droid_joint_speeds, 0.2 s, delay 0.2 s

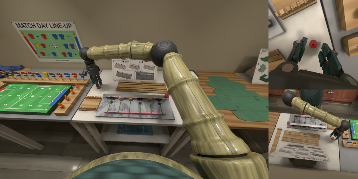R joints 110 -8 75 71 -66 -81 -67, 714 335 63, 1 -1 -100, 63 78 0, 48. Torso joints 466. Camera 134 4 503, 75 3 -66, 4 -100 0

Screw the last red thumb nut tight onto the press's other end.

[-0.04, 0.00, -0.06, 0.01, -0.02, 0.07, 0.00, 0.57, 0.000]
